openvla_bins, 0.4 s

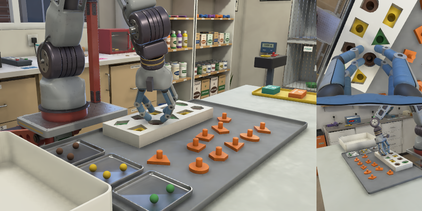R -3 20 868, 7 81 58, 97 7 -21, 23, tips 18 -19 147, 18 19 147, -18 19 146, -18 -19 147. Base. Camera 318, 1 -96 -27

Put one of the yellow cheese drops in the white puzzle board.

119 130 97 128 128 128 47 128 128 128 128 128 128 128 128 128 128 128 128 128 128 128
